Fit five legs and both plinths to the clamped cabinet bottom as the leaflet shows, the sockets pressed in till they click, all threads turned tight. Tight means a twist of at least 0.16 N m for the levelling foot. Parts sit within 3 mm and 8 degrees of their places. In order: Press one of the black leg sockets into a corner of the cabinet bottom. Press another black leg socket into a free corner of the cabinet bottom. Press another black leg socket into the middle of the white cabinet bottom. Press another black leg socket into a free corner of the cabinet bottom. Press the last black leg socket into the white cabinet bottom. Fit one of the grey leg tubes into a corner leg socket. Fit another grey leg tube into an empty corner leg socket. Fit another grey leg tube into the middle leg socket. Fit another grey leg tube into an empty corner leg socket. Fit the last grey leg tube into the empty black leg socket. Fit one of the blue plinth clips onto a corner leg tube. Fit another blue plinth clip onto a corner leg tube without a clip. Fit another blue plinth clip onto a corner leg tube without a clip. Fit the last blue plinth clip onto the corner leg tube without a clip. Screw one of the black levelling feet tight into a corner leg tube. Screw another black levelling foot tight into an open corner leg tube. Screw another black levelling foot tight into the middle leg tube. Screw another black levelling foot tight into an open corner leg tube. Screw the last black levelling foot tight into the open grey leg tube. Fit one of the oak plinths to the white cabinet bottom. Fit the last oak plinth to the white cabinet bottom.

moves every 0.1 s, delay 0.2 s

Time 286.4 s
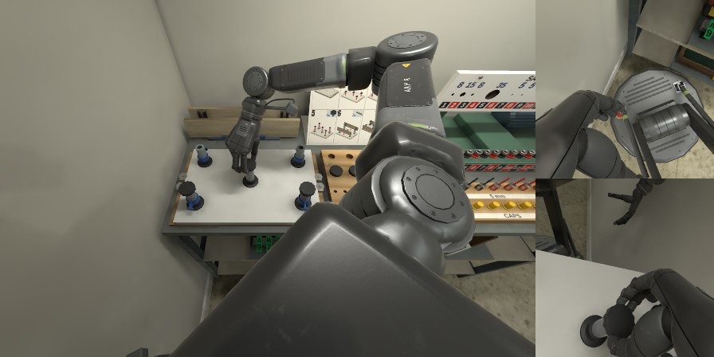C555 R487617349501600500442500418038t515519624i524572625m506572625r491540558l479539553e567547352 L457656224569571484556434450096t515512623i521394624m504394625r487393622l472396602e480618155 E454554

R498500500500546501500r499501499l500501499
R498500500500542500500
R499500499500539500500
R499500499500538499500
R499500499500539500500r500501499l500501500
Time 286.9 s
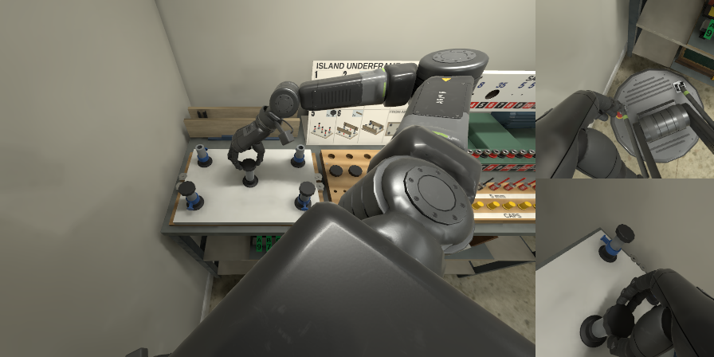C555 R486617349500600499401500489038t515519624i524572625m506572625r490542557l478541551e583550343 L457656224568571484556434450096t515512623i521394624m504394625r487393622l472396602e480618156 E454554

R499500500500540499500
R499500501500541500500
R498500501500544499500
R498500500500548500500e466496522
R498500500500553499500
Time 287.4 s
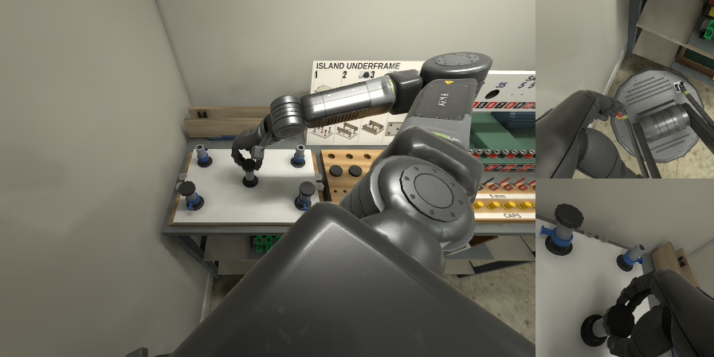C555 R487617349500600499414501552037t515519624i524572625m506572625r490543556l478542551e584550342 L457656224568571484556434450096t515512623i521394624m504394625r487393622l472396602e480618156 E454554

R499500500500559499500
R499500500500563499500e429496528
R499500500500565499500
R499499500500564499500
R499500500500564499500e445503508
